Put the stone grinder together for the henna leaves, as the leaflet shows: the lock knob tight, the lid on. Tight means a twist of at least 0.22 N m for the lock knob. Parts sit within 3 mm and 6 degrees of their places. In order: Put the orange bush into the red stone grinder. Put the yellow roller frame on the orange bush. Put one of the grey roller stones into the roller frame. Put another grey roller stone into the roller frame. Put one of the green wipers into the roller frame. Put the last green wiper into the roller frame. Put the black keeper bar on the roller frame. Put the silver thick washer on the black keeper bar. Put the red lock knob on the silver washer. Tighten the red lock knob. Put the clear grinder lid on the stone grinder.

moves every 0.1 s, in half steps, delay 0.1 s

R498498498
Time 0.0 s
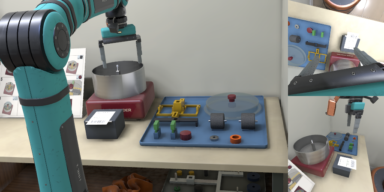C520 R471587571500600500401500483110

E502510
E508535
E517569
E525601
E530622
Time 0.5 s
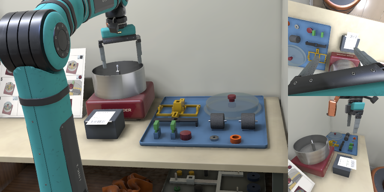C520 R471588571500600500401500483110

E531627
E528613
E521583
hold
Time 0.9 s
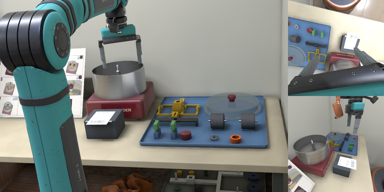C520 R471588571500600500401500483110

hold
hold
hold
hold
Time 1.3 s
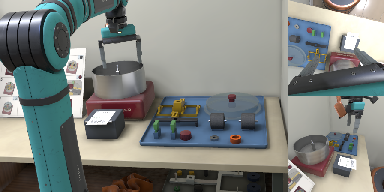C520 R471588571500600500401500483110

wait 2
R512492492
R527490486
R553496477504504501500
R574510470506506501500
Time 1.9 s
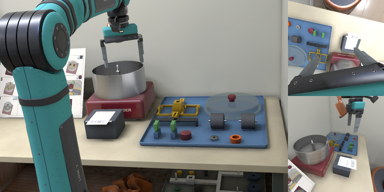C520 R473587570500600500401500483110

R596528461510512502500
R612542457512516500460
R620552452516520500460
R625558450518522500460
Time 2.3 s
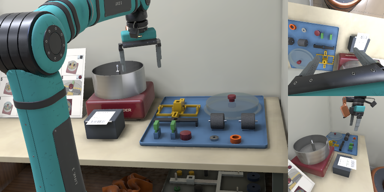C520 R490592564499600506400499490096

R623562450520522500469
R623566451520524497500
R623568453520524496500
R622568453520526496500
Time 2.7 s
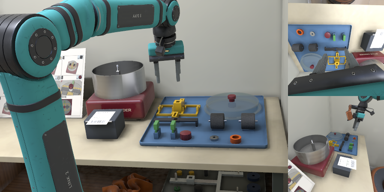C520 R510603556500599517400499503054

R622570454522526495500
R619574454522526494500
R617578454519524494500
R617580456519524493500
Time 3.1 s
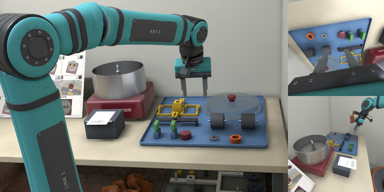C520 R531615549504596529402499518054

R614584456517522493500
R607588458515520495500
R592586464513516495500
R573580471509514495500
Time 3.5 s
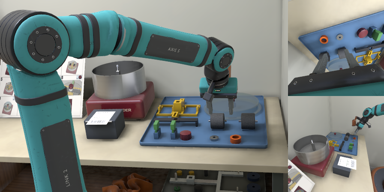C520 R550630542511592537405499530054

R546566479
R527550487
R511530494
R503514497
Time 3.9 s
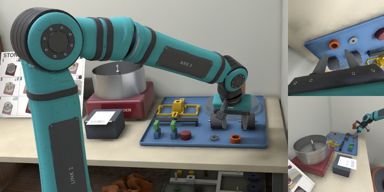C520 R558641539514591539406499535054

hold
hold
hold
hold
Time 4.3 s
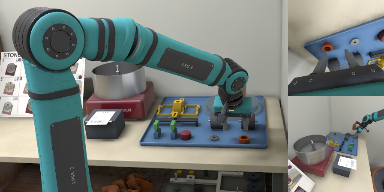C520 R559642538514591539406500535054

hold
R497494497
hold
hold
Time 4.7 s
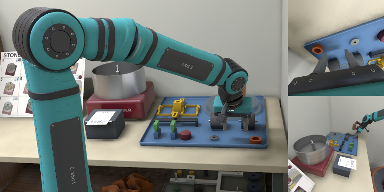C520 R558642538514591539406500535054

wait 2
R503490497502504499500
R509482495502512499500
R516478492502522499500
R522480490500532500486
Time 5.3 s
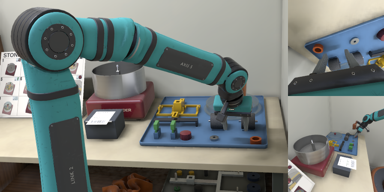C520 R559641538515591539407500537054

R527486487500540500500
R533490485500548500500
R534494483499552498500
R535496484501554497500
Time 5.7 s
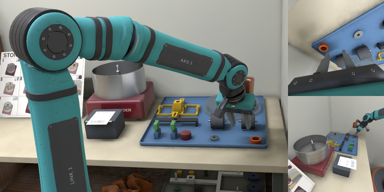C520 R563639536523591535417499556040

R535500483500554497500
R535502482501554499500
R532506483500548500500
R527508486500542500500
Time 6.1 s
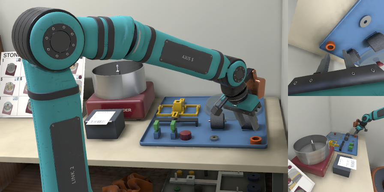C520 R570639534533591526439500579040

R520512489499530497500
R512514491499520497500
hold
R502504496500506500500
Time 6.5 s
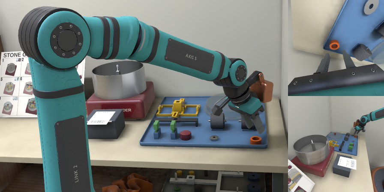C520 R574641532538590519456500590040

R499500497500502500500
hold
hold
hold
R498510499
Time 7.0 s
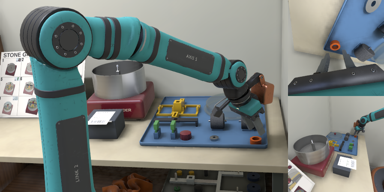C520 R574642532539590518458500591040

R498522499
R498534499
R498536499
R496532498
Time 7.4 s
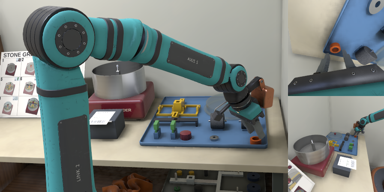C520 R574646532539590518458500591040

R496526498
R499516497
R499510497
hold
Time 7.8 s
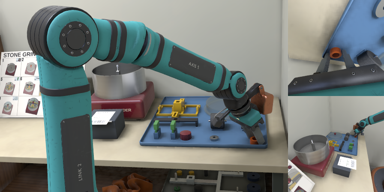C520 R574651532539590518458500591040

hold
hold
R498498499500500500460
hold
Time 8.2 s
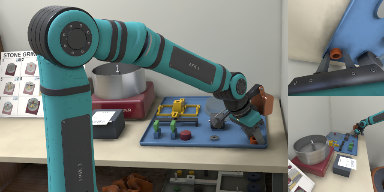C520 R574651532539590518458500591038

hold
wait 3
R499480497
R498460499
R490432506
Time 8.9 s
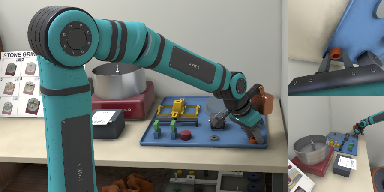C520 R574650532539590518458500591035

R479414516502498501500
R458398537500494500500
R438394554500488500500
R420398572500484500500
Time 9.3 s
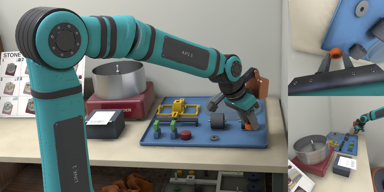C520 R570636536538590518456500590035

R406408582502482501500
R399420588502482501500
R394426593502480501500
R392434595502478501500
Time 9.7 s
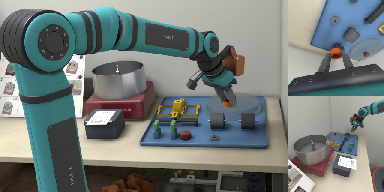C520 R554621550537590522448501585035

R389440599502478501500
R386446599502476501500
R387450600502476501500
R386454600502476501500
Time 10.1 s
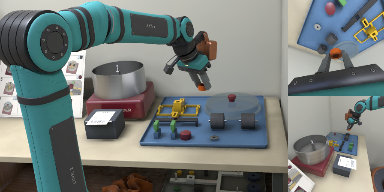C520 R536611567534590527437501578035

R384456603502476501500
R382460603501476501500
R383464604501476501500
R382468602501476501500
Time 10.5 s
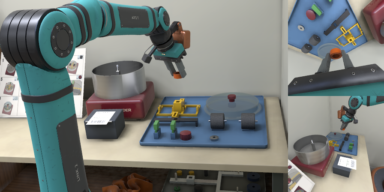C520 R516604584530590531427501568035

R383468603501476502500
R381470605500476500500
R382474605500476500500
R380478604501478502500
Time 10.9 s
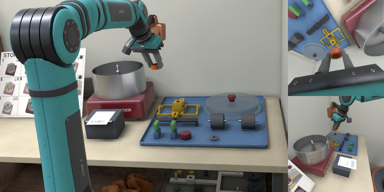C520 R497599602525590535418501558035

R380482605501480502500
R381484604501482502500
R383488602501484502500
R392494595501486502500
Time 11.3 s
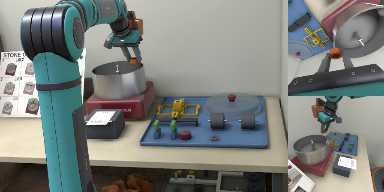C520 R477596619521590537412501548035

R407500582501490502500
R430510561
R451516541
R474512521
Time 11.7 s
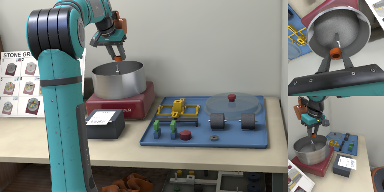C520 R463596632519591538410501544035

hold
hold
hold
R500510500502498499500
R500522500
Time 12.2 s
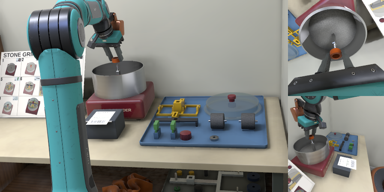C520 R460598635518591538410500543035

R500530500
R499532498
R499530498
R498528496
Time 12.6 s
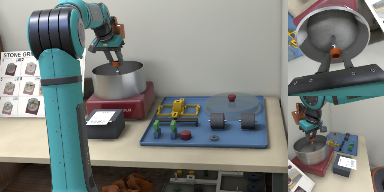C520 R460602635518590539409500542035

R498522496
R499516498
R499516498
R501520497
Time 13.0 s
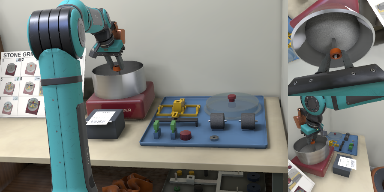C520 R460607635518590539409500542035

R501528497
R499536498
R499540498
R499542498
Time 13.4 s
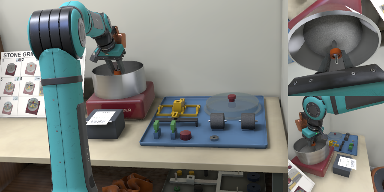C520 R460612635518590539409500543035

R499544498
R499540498
R498530496
R499522498
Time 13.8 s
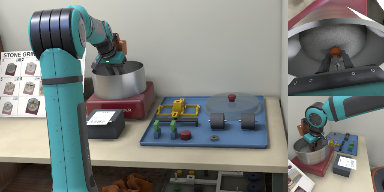C520 R460620635518590539409500542035

R499512498
R499508498
R499504498
hold
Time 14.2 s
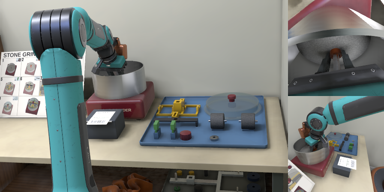C520 R460623635518590539409500542035

R499500498
hold
hold
R499498498500500500510
R499498498500500500508
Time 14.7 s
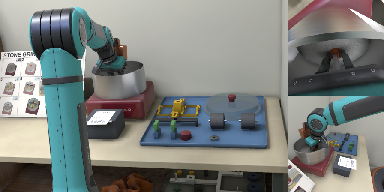C520 R460624635518590539409500542035

hold
hold
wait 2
R499478498
R499458498
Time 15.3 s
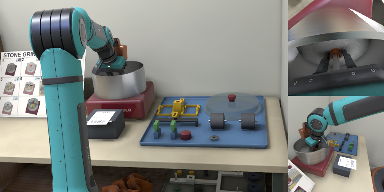C520 R460624635518590539409500542043

R501426497500494500500
R505402496500484500500
R516382493500468500500
R528374489502454499500
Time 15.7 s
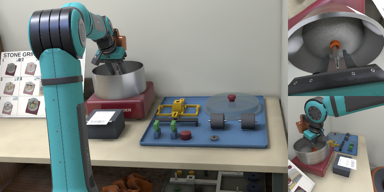C520 R461612635516590540407500538043

R547384483502446499500
R562404477502442499511
R578434473502442500500
R585458469502442500500
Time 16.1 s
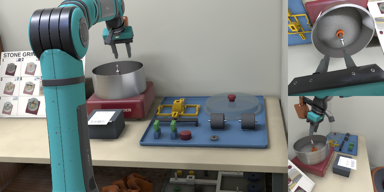C520 R469594632503590543400500507052

R590484467502442500500
R588502468500440500500
R584520467500440500500
R580530468500440500500
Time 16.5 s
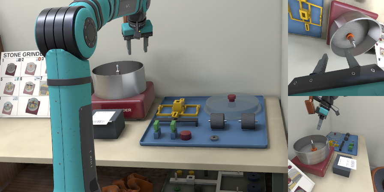C520 R484591627488590542404500473054

R576542469502440501500
R573550469502440501500
R569558470500440500500
R566566470500442500500
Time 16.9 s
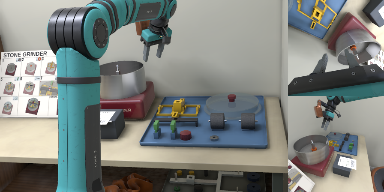C520 R497599622474589537419500441054

R565574471500442500500
R562584471499442501500
R556596473498440501500
R550606474498442501500
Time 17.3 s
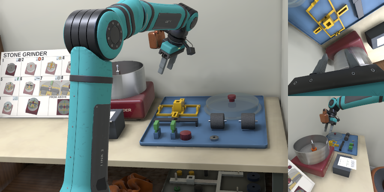C520 R508612617463589526444500417054

R541608478500448500500
R529602482500458500500
R515584490500474500500
R506562494
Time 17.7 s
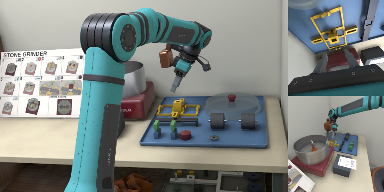C520 R515630614456589514470500405054

R501534496
hold
R499500498
R499498498
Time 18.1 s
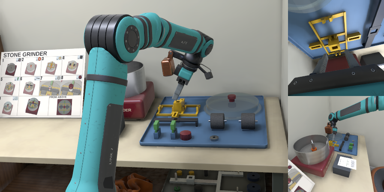C520 R516637614456589512473500404054

hold
hold
R499512498
R499528498
R499542498500498500500
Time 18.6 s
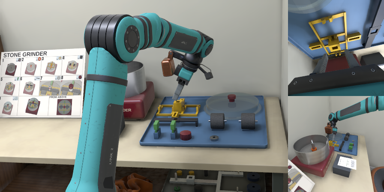C520 R516637614456589512473500404054

R499544498
R499538498
R500530498
R500520498
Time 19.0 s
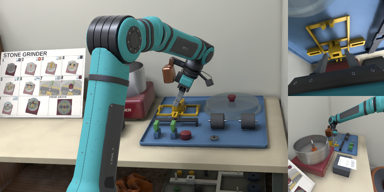C520 R516645614456589512474500403054

R500510498
hold
hold
R498498499502500500460
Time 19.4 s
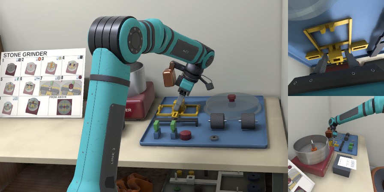C520 R516648614456589512474500403054

R498498499502500500460
R498496499500500500460
R500496498500500500464
hold
